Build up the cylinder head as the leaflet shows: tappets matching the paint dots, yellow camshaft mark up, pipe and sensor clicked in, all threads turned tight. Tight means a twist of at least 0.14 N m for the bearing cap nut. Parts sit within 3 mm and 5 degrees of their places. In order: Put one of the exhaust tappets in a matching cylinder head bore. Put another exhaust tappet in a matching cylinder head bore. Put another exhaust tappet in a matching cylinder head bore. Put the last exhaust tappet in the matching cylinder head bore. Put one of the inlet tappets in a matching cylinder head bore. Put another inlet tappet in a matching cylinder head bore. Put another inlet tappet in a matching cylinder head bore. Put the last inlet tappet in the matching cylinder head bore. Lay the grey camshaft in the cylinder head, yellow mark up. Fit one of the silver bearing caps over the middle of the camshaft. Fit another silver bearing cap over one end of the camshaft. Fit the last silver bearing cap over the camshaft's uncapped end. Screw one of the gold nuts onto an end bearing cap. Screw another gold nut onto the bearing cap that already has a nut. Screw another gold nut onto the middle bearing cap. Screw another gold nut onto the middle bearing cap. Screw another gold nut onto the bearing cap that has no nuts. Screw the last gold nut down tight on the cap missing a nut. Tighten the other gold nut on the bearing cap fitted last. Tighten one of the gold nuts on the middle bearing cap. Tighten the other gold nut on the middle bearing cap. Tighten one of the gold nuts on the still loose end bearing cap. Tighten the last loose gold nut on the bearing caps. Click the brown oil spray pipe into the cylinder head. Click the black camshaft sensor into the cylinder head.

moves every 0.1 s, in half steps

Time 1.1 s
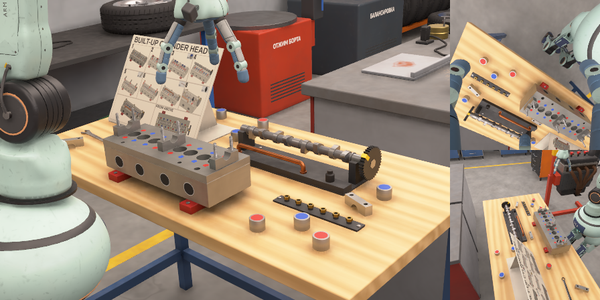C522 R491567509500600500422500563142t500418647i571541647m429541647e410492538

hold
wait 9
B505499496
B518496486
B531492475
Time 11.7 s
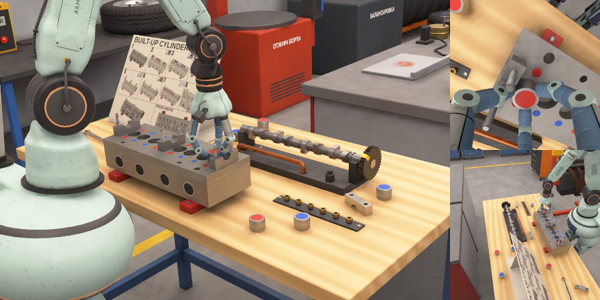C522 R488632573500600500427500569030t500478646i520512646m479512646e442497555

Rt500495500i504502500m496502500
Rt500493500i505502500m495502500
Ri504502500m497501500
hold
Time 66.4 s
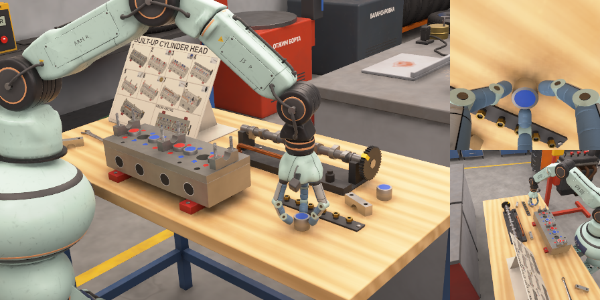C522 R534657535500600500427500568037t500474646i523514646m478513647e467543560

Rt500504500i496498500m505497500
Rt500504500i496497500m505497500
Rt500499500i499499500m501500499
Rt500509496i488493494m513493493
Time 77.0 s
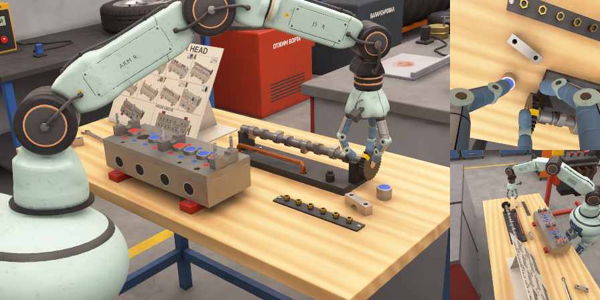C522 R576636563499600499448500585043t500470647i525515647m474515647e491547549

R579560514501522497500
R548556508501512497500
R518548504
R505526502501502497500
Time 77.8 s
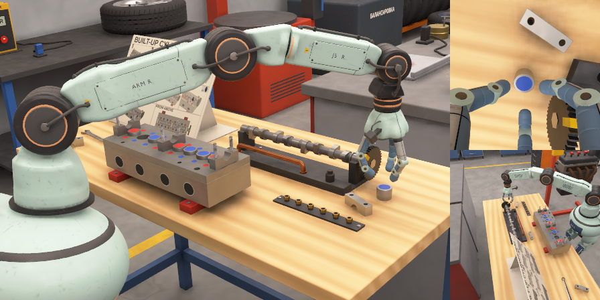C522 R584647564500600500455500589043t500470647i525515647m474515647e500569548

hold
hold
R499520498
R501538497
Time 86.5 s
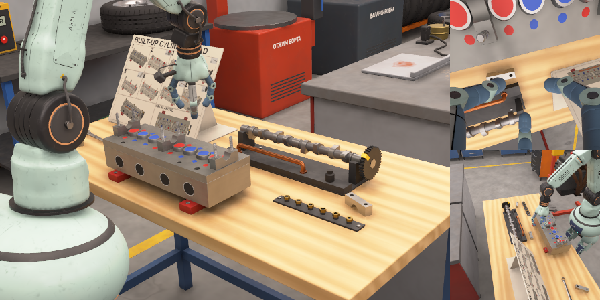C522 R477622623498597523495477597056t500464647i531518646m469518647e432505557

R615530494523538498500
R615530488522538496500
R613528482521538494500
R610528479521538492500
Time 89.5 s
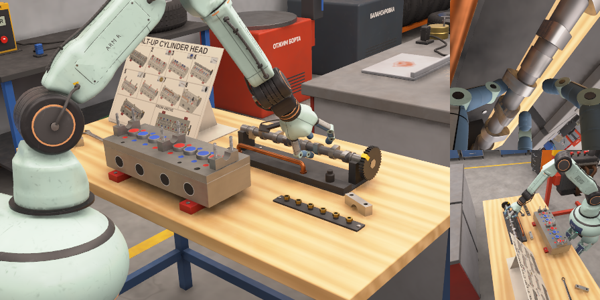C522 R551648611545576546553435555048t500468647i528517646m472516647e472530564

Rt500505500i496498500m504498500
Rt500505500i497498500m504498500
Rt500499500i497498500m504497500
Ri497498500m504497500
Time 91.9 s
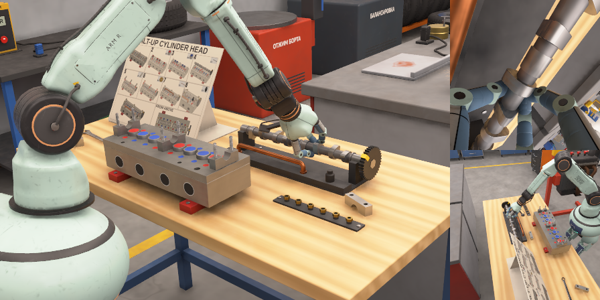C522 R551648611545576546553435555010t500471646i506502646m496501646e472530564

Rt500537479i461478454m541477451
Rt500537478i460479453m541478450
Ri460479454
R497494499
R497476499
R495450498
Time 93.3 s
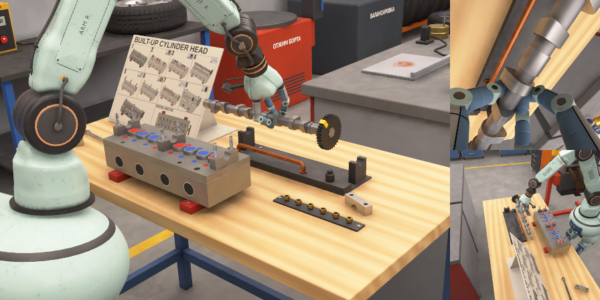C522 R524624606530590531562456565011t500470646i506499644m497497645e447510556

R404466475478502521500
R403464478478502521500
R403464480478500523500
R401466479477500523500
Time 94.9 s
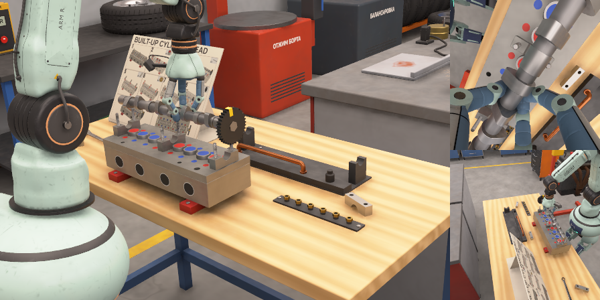C522 R472616595495600493569509572010t500470646i505500645m497498645e426501548

R501502497496498508500
R501520497494498513500
R504538499492498514500
R502546499492498514500m540480451
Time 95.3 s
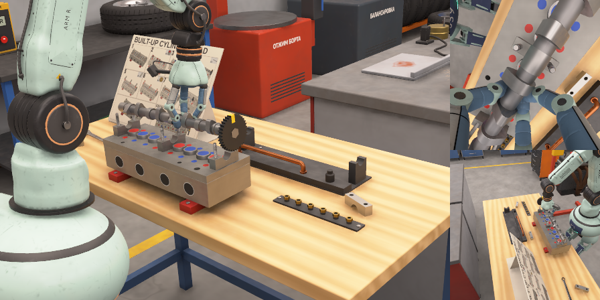C522 R472622594488599490567516572009t500470646i505500645m497498645e432504553

R501544497495498510500
R499536498
R499520498
R499508498
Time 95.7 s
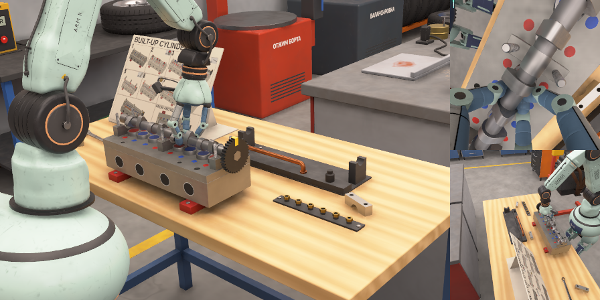C522 R472633594484598488566520573009t500471646i505500645m497498645e438507559

R500504500
R500502500
R500502500
Rm540481452
hold
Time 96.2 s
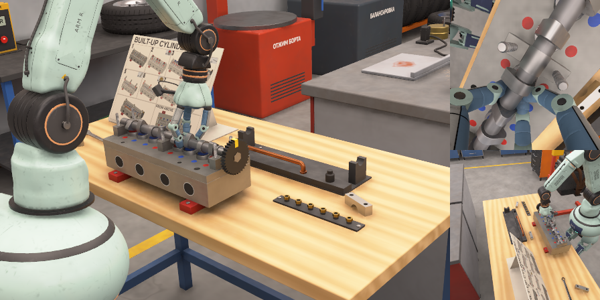C522 R472634594484598488566520573010t500470646i505500644m497498645e439508560

hold
R497510499500500500500t500499499i487496491m515495487
Rt500482499i510509502m491509501
Rt500478499m490511502
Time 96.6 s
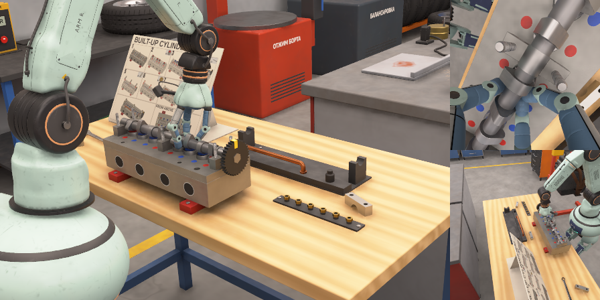C522 R472634594484598488566519573019t500460646i507501642m495499642e439508560

Rt500481499i509509504m489511504
R499506498t500501501i515513507m484514506
Rt500512501i521516509m481517508
Rt500513501i522517509m479518509
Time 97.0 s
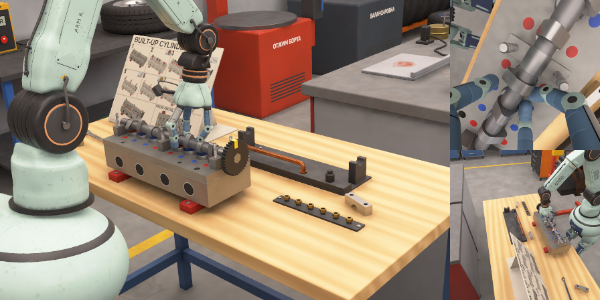C522 R472634594484598488566519573034t500457646i511507644m485511647e439508560

Ri523516507m478517507
Rt500503500i523516507m498499501
Ri513508504m503494499
Rt500501500i509500503
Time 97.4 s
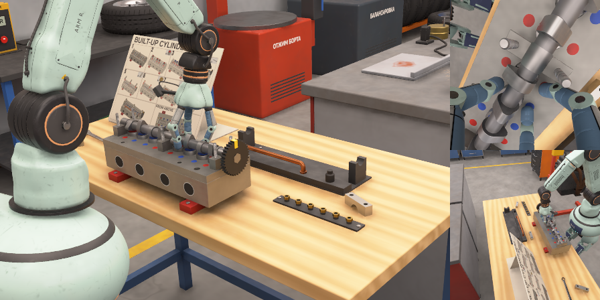C522 R472634593484598489566519573043t500462646i520517649m481513648e439508560

Ri505495502m500496501
R494504502t500505500i498494498m502498499
R496486499t500512500
R497464499498504501500t500512500
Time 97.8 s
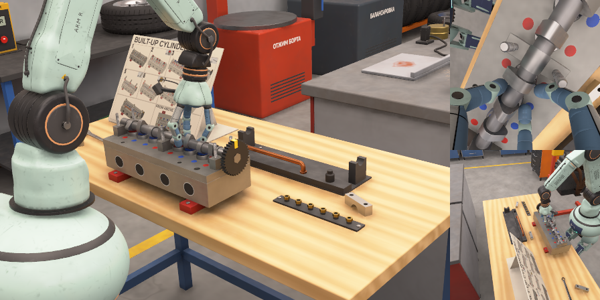C522 R472632594484598488567520572033t500468647i517511647m482510647e438508559

R513450506499524498500t500501500i497496499m503498499
R530450512499550496500t500501498i492495497m508496497
R543468518497578497500t500506497i489493494m511494494
R551488522496596495500t500513495i486492491m514492491
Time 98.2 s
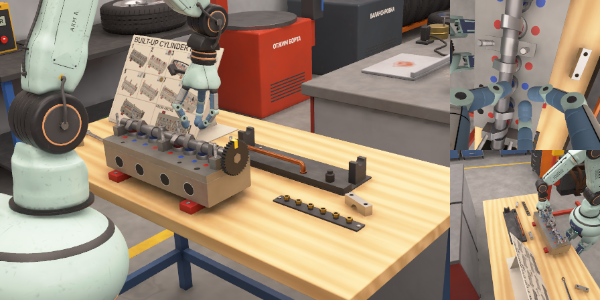C522 R479623597483598495592518535014t500475645i509505643m491505643e437506556

R548496527494604489500t500507501i507504502m494504502
R539496532491606486500t500497502i505503503m495503503
R524496538483604487500t500497503i510506505m490506505
R513496546474604488500t500500501i502501501m498501501
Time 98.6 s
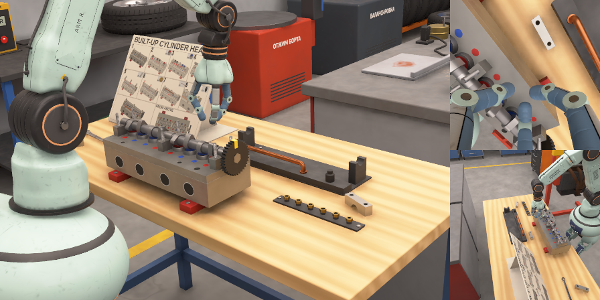C522 R487622604489599495590508456022t500477646i514508645m485508646e440508559

R499498556466602489500t500507498i494497497m506497497
R490510559462598495500t500501500i500501500m501500500
R488544555463588503500t500501501i504503502m496502502
R491576546469574507500i506503503
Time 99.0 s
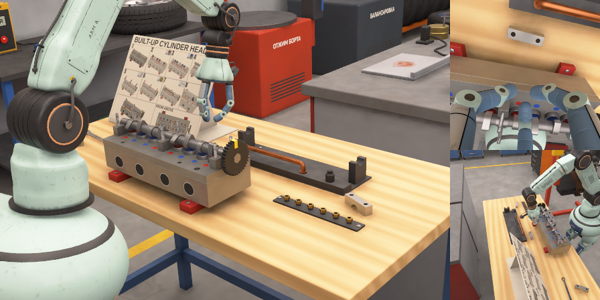C522 R485628616481595477541486410020t500480646i515509646m485509646e447518573

R495592527481548505500
R496590512492524503500
R497570503498508501500
R500548500500502500500
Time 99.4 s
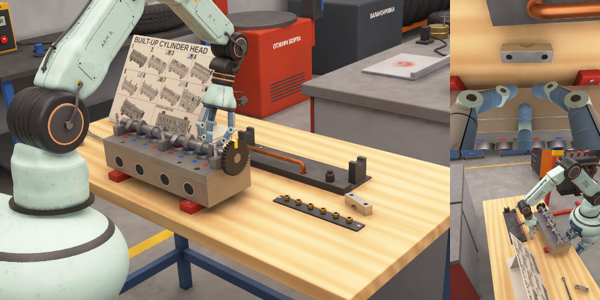C522 R484646619475593474526480405023t500480647i517510647m483510647e455531583

R500524500
hold
hold
hold
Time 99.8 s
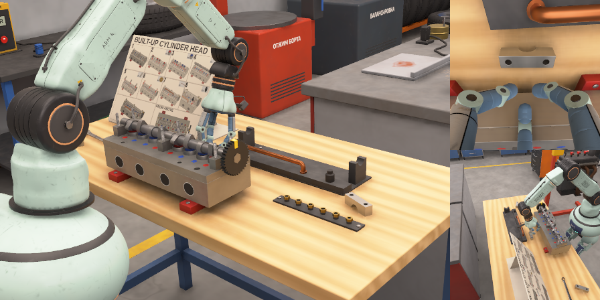C522 R484647619475593474526481405023t500480647i517510647m483510647e456532584

Rt500494499i504502499m504498500
Rt500492501i505503500m508496496
Rt500489502i507504502m508495496
Rt500488502i508505502m508495496
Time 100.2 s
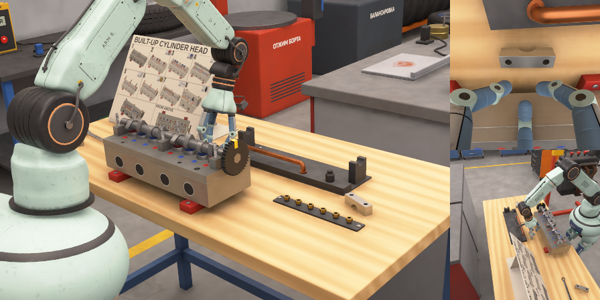C522 R484647619475593474526481405028t500470648i523513648m490505643e456532584

Rt500490501i507504501m507496495
Rt500490501i506504501m507496496
Rt500490500i506504501m507496495
Rt500491500i507504501m506496496
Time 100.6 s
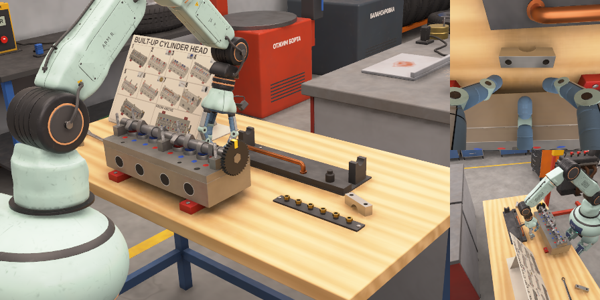C522 R484647619475593474526481405037t500457649i530518649m499501638e456532584

Rt500492499i506503500m506496496
Rt500492499i506503500m506497497
Rt500492498i505503499m505498497
Rt500491498i505503499m503499498
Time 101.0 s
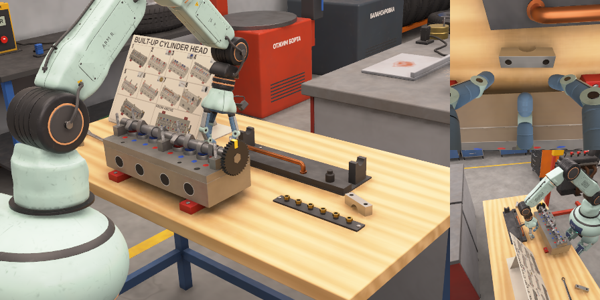C522 R484647619475593474526481405052t500447647i537521649m505497634e456532584

Rt500494499i506503499
Ri506504500
Ri506504499
Ri506504499
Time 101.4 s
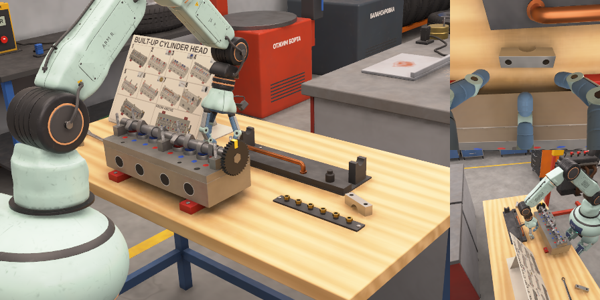C522 R484647619475593474526481405061t500442647i544526648m506497634e456532584

Ri506503499
Ri505503499
hold
R500504500
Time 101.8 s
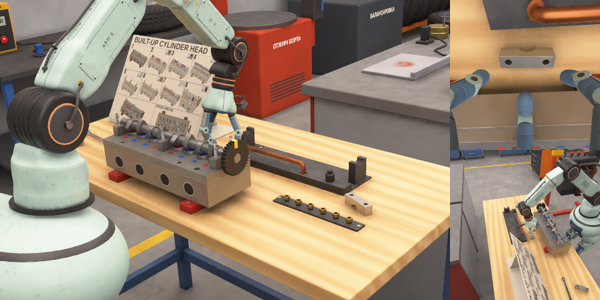C522 R484647619475593474526481405065t500442647i550529647m506497634e456532584

R504520501
R506536500
R504542501
R503538501
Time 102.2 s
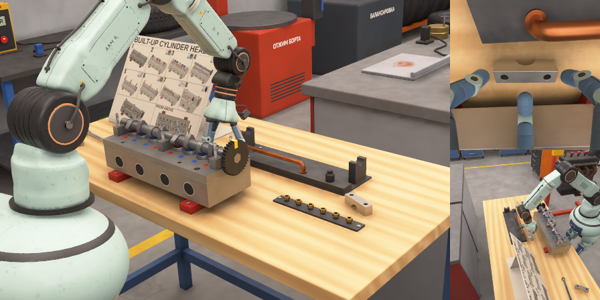C522 R485655619475593474526481405065t500442647i550529647m506497634e458536586

R500522500
hold
hold
hold
Rt500511500i492495500
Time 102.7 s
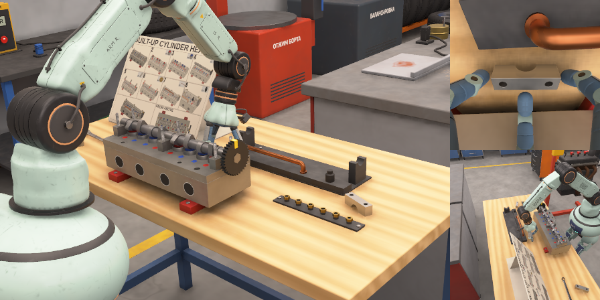C522 R485657619475593474526481405065t500442647i550529647m506497634e459537587

hold
Ri492495500
Rt500505500i492495500
Rt500508500
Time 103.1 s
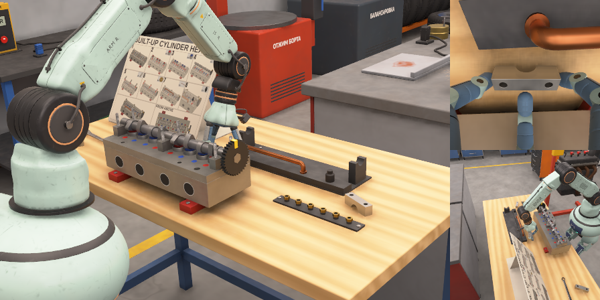C522 R485657619475593474526481405056t500450647i544527647m506497634e459537587

Rt500511499i493494499
Rt500513499
Rt500512498
hold
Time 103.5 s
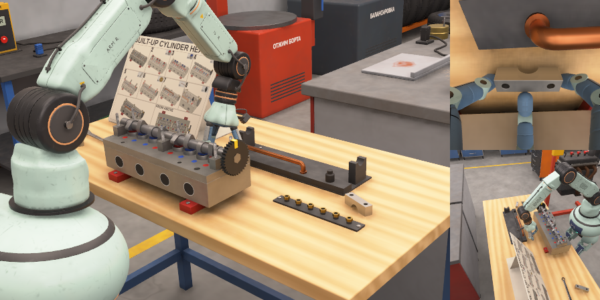C522 R485657619475593474526481405054t500454647i544530647m506497634e459537587

R500500500
hold
hold
R500478500
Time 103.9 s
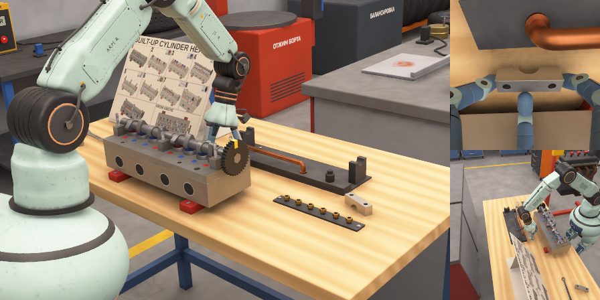C522 R485656619475593474526481405054t500455647i545530646m506497634e459537587

R500454500500498500500
R499428498500496500500
R496410495500494500500
R491396493500486500500
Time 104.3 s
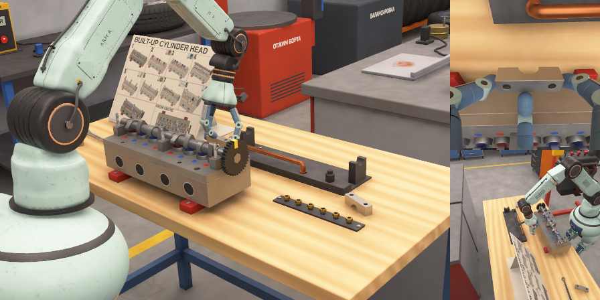C522 R484639618476594474530481406054t500455646i545530646m506497634e455529582

R487392488498476501500
R479396478498458501500
R469404469500438500500
R457422458500416500500
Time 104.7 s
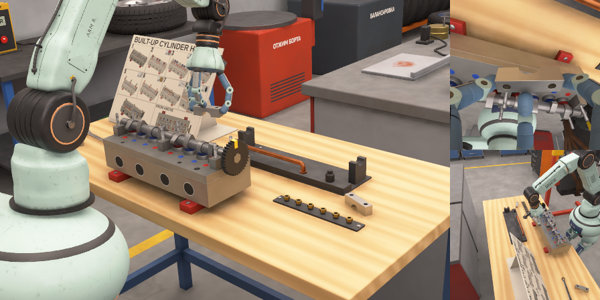C522 R479617612489594467563481425054t500455646i545530646m506497634e443516573

R452450449498402501500
R449474446498396501500
R448488444499394503500
R451492448499402503500
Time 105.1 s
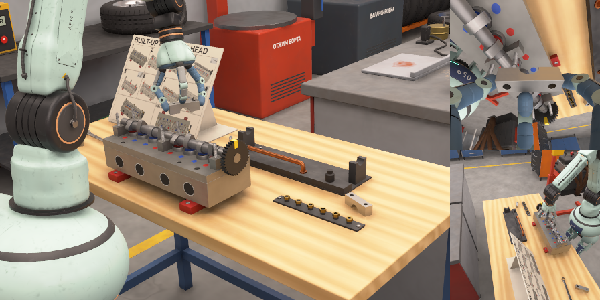C522 R468611601515594468598482492054t500456646i545530646m506497634e428504558

R459496453498416501500
R473510467500442500500
R486522484501470502500
R494518496499486503500
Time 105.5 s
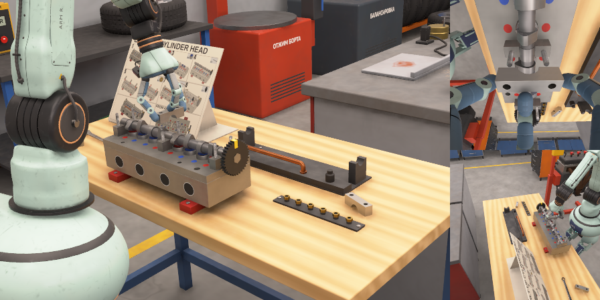C522 R464614595525594476594482530054t500456646i545530646m506497634e422500547

hold
hold
hold
R498516501503502501500
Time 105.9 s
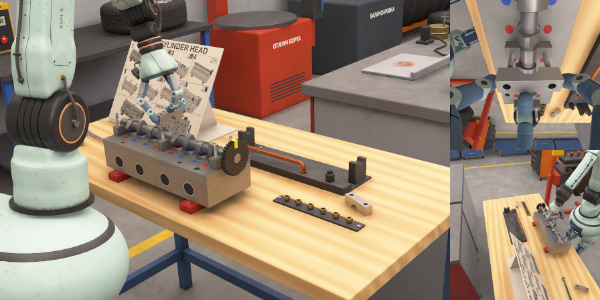C522 R463615595525594476594483531054t500456646i545530646m506497634e422500547

R497534503504502501500
R499542503
R500540500
R500532500
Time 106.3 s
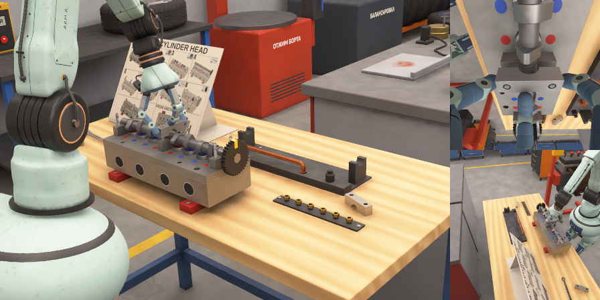C522 R463624595525594477594483530054t500456646i545530646m506497634e424502552

R500522500502500499500
hold
R500502500
Rt500496500
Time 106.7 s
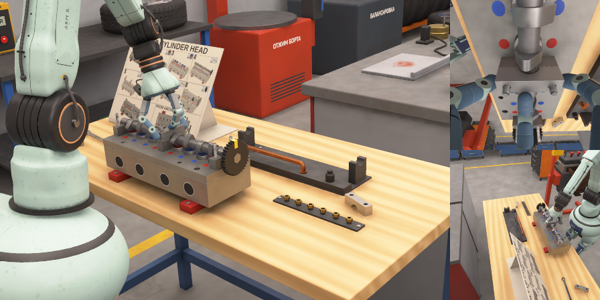C522 R463625595525594478594482530054t500455646i545530646m506497633e425502554

Rt500493500
Rt500487500i507504500m499500501
Rt500488499i508506499
Rt500490499i508507499
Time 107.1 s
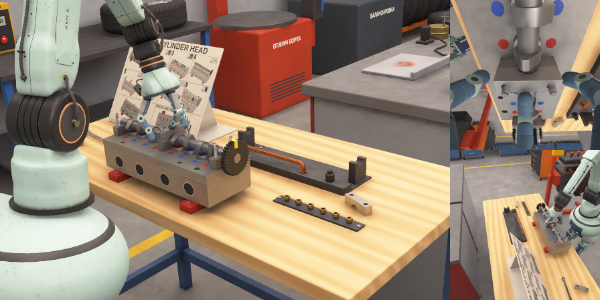C522 R463625595525594478594482529067t500441646i550533646m506497633e425502554

Rt500498500i506505499m498500502
Rt500502501i503502501
Ri501500501
Rm498500502
Rt500501500i499499500
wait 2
Rm498501502
